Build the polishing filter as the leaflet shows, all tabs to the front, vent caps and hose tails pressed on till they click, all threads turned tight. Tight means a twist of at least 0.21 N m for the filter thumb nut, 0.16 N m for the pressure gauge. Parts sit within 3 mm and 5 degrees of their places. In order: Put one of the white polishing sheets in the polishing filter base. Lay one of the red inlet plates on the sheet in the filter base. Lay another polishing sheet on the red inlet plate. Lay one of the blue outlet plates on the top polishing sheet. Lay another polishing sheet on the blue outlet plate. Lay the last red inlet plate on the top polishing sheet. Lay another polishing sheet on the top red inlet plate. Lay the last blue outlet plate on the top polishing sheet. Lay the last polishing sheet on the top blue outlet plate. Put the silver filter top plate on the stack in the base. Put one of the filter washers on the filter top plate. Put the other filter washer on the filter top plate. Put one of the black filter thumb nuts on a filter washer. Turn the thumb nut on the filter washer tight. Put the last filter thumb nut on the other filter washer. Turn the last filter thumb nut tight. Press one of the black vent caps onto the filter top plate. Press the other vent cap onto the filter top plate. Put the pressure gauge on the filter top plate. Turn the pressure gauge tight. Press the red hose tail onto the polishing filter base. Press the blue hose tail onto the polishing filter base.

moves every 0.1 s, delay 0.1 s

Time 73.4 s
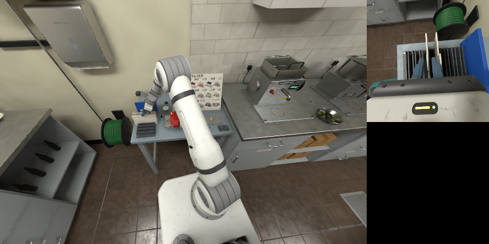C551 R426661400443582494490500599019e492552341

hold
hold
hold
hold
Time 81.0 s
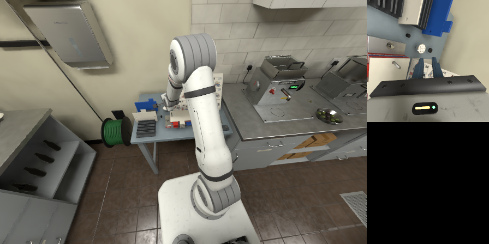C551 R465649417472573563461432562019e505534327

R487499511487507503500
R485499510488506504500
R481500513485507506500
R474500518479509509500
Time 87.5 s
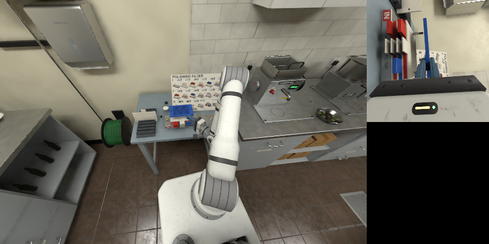C551 R508660394434500575500400500010e549567358

hold
R500502500
R500505500
R500505500
R500504500
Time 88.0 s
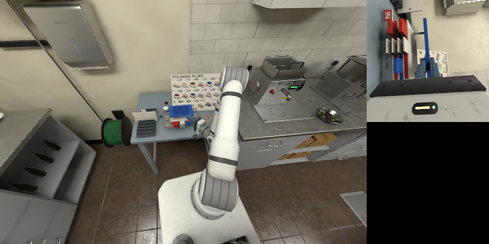C551 R508661394434500575500400500010e549569359

R500504500
R500504500
hold
hold
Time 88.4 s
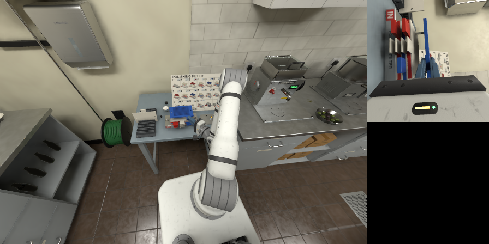C551 R508663394434500575500400500010e549571359

hold
R500509499499500500500
R500518499498500500500
R501518500
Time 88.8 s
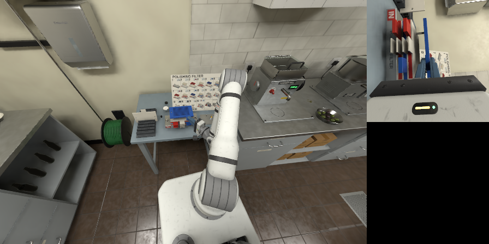C551 R508664394434501575500400501010e549572360

R500514500498500499500
R500510500
hold
hold
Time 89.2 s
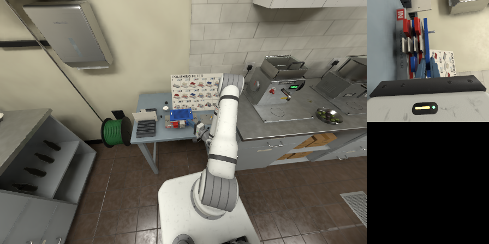C551 R508670394434502575500400503010e550577362

hold
R500500500500500501512
hold
hold
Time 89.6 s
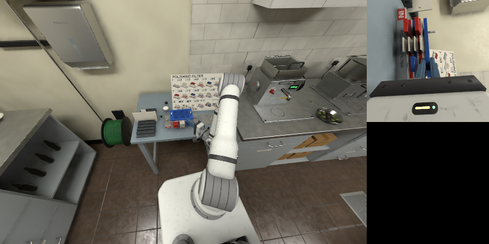C551 R508670394434503575499400503010e550577362

hold
hold
hold
R502497483
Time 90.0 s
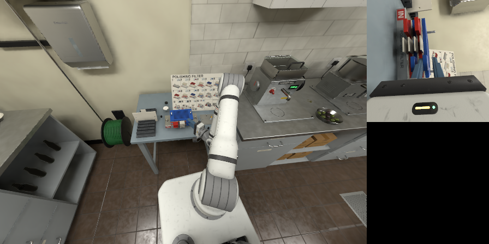C551 R508670394434503575500400503022e550577362

R502492470500500499497
R498476480499500496500
R488462501497500491500
R474466513494500482500
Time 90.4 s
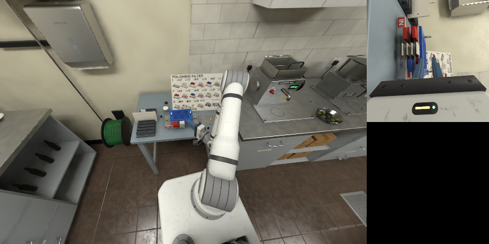C551 R507664386434506575496400504019e551572360

R463478515491500475500
R455486515488502472500
R450488516486505473500
R447488517484508478500
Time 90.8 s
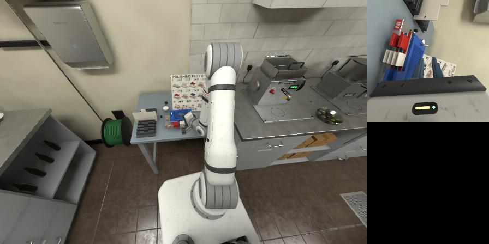C551 R491654393444539573462410519019e528542341

R447489517481511484500
R448491516478515490500
R449494514475517496500
R452496511474515502500
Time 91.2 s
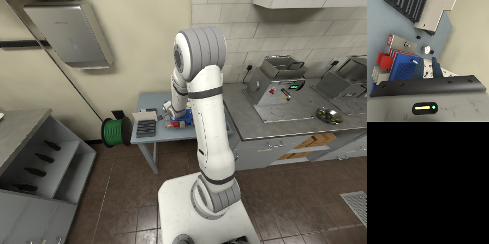C551 R468650401467568565451428550019e508530321

R458498509474514506500
R462499508475513508500
R461499505475510510500
R459499504474508513500
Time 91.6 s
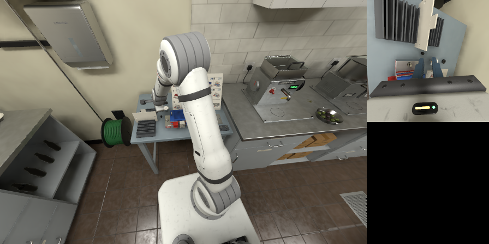C551 R448649405470587538473453584019e499534323

R460499505473507514500
R462500506473506515500
R463500506474504517500
R470505505478503515500
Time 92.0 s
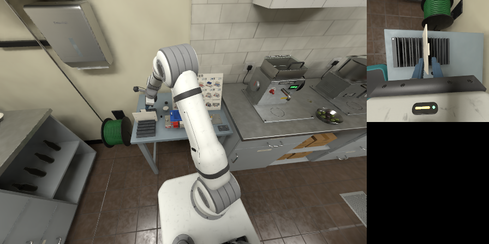C551 R433648406455589511487482597019e495541332

R480511503485501511500
R490512501492500506500
R497506501497500503500
hold
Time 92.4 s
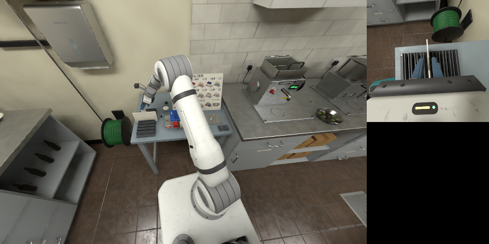C551 R425652407443582494489500599019e493552342

hold
R501502500
R501509500
R501516500
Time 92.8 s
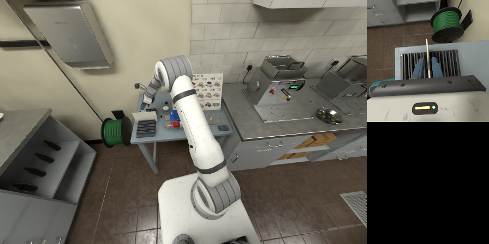C551 R425652408443582494489499599019e493552342

R500520500
R500519500
R500512499
hold
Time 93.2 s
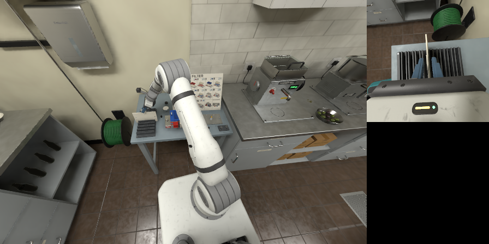C551 R425661408443582494489499599019e491556345

hold
R501500500500500500481
R500500500
hold
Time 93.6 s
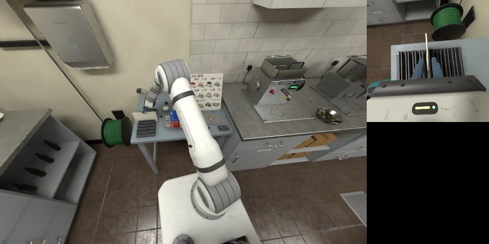C551 R425661408443582494489499599019e491556345

hold
hold
hold
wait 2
R501476500
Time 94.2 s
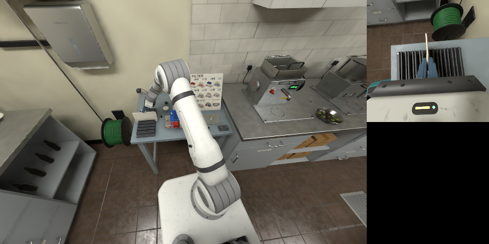C551 R425661408443582494489499599003e491556345

R501453500
R506441500
R511444501
R515445501502500499500
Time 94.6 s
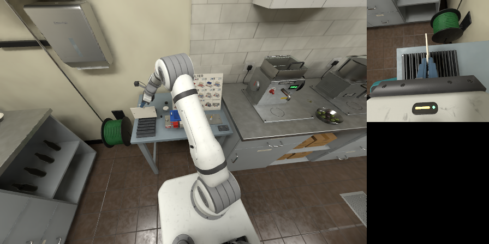C551 R427642408443582495490499599003e496546338

R517448498505500497500
R518461493511500494500
R517477489517499491500
R515491486522498489500
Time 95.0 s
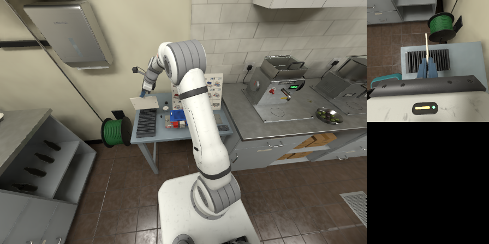C551 R433624407447585502490491599003e501537329

R515499485523497489500
R516504486523496490500
R518507487523495491500
R520509488523494491500
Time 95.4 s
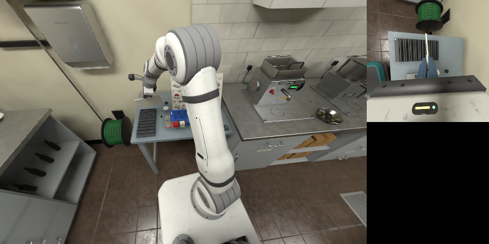C551 R440623401459587529482462591003e504527314

R522510488523493492500
R524512489523492493500
R528514490523491493500
R531516492523489495500
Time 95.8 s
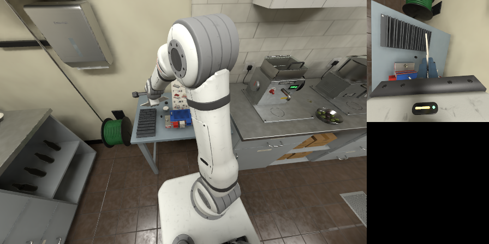C551 R450628395464575556466434567003e508522304

R535518493523488498500
R541521495522488502500
R546524497522489505500
R549526498519491510500
